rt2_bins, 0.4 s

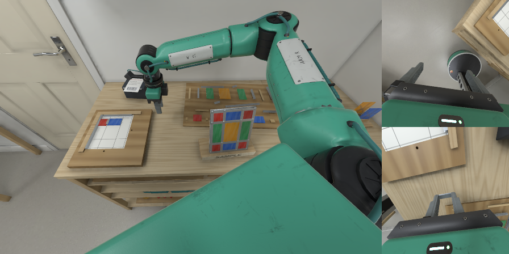R 582 -130 107, 0 0 -100, 88 -48 0, 31. L 384 402 274, 0 0 -100, 0 -100 0, 110. Base. Head -28 52. Camera 121 -34 549, 54 -29 -79, -47 -88 0

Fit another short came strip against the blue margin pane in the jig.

0 159 194 125 129 128 131 206 128 128 128 128 128 128 0 128 128 128 128 128
